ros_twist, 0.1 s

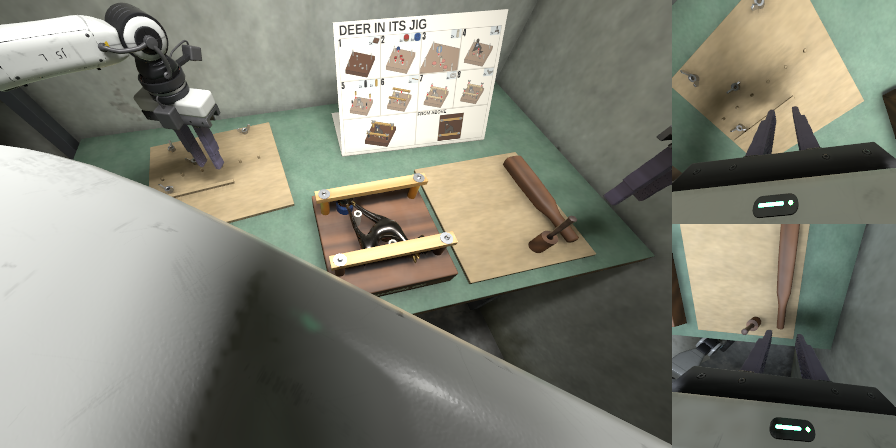R 630 -298 163, 0 0 -100, 61 -79 0, 44. L 383 492 93, -1 -1 -100, 28 -96 1, 31. Base. Head 28 59. Camera 130 31 541, 46 24 -86, 46 -89 0

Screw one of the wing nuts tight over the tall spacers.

right_twist: {linear: {x: 0.000, y: 0.000, z: 0.000}, angular: {x: 0.00, y: 0.00, z: 0.00}}
right_gripper: {position: 0.044}
left_twist: {linear: {x: 0.051, y: 0.253, z: -0.033}, angular: {x: 0.02, y: -0.03, z: 0.69}}
left_gripper: {position: 0.031}
cmd_vel: {linear: {x: 0.000, y: 0.000}, angular: {z: 0.00}}
head: {pan: 0.00, tilt: 0.00}
